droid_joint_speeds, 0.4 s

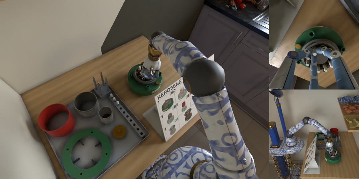R joints 3 46 -23 76 20 62 -38, 599 -154 969, 1 2 -100, 99 17 2, 12, tips 0 -13 146, 14 7 147, -11 6 147. Torso joints 571. Base. Camera 264 264 1636, 39 -37 -84, -62 -78 5

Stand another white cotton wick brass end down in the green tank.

[-0.12, -0.14, -0.02, -0.05, -0.08, 0.19, 0.14, 0.87, 0.000, -0.011, 0.000, 0.003, 0.003, 0.000, -0.007, 0.004, 0.000, 0.000, 0.000, 0.000, 0.000]
